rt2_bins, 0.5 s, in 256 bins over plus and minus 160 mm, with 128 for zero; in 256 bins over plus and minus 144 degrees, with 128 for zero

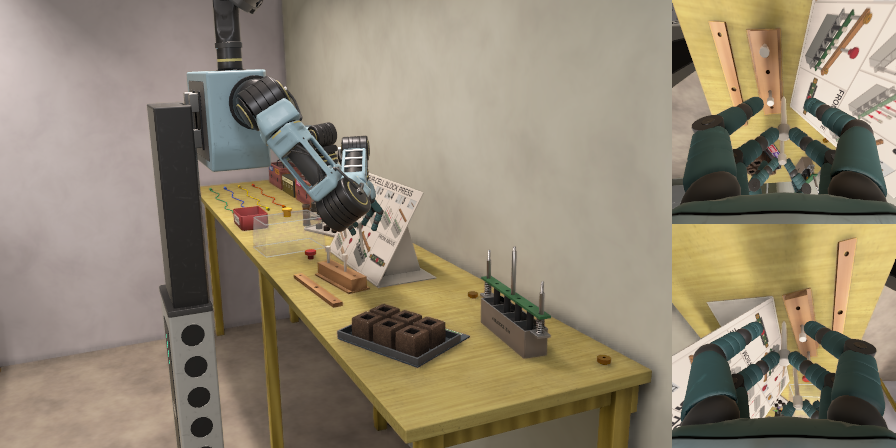R 371 -37 191, 12 18 -98, -99 12 -10, 42, tips 18 -29 131, 19 29 131, -19 12 128, -19 -12 128. L 359 104 208, 13 -17 -98, 99 13 11, 41, tips 18 29 131, 19 -29 131, -19 -13 128, -19 13 128. Base. Camera -270 -1616 622, 33 91 -24, 94 -35 -4

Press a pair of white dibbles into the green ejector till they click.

0 145 116 150 127 121 129 159 128 128 128 128 128 128 128 128 128 128 128 128 143 117 157 129 122 129 160 128 128 128 128 128 128 128 128 128 128 128 128 128 128 128
